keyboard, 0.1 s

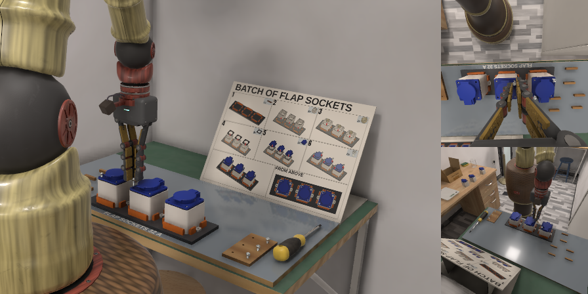R -174 439 1121, 0 100 0, -83 0 56, 8. Camera 559, 1 31 95, 100 -5 0

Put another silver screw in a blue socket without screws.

> f2 x3
